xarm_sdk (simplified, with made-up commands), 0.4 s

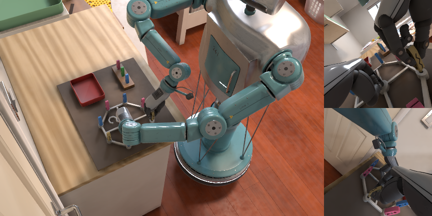R 447 9 72, 6 0 -100, 100 1 6, 0, tips 15 39 124, 16 59 125, 6 44 66. L 547 -33 31, -15 -23 -96, 0 97 -23, 0, tips 21 -44 80, 18 -46 124, 6 -44 74. Base. Camera 844 666 1245, -31 -47 -82, -87 48 6
right.set_servo_cartesian([447.0, 9.4, 72.5, 176.6, 0.1, 90.8])
right.set_gripper_position(0)
right.move_thumb(14.8, 38.5, 124.0)
right.move_index(16.4, 58.9, 125.2)
right.move_middle(6.4, 43.9, 65.8)
left.set_servo_cartesian([546.8, -32.8, 30.7, -166.7, -8.4, 178.3])
left.set_gripper_position(0)
left.move_thumb(21.4, -43.9, 80.3)
left.move_index(17.7, -45.6, 123.7)
left.move_middle(6.0, -43.6, 74.4)
base.move(0.0, 0.0, 0.0)

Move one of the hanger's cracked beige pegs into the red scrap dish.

right.set_servo_cartesian([450.4, 5.3, 102.7, 176.6, -0.5, 90.4])
right.move_thumb(18.7, 64.4, 112.6)
right.move_index(20.5, 33.5, 113.4)
right.move_middle(6.4, 43.9, 63.1)
left.set_servo_cartesian([544.8, -30.6, 16.2, -167.7, -9.1, 178.5])
left.move_thumb(21.4, -44.4, 80.1)
left.move_index(16.1, -53.2, 125.7)
left.move_middle(6.3, -43.4, 75.0)
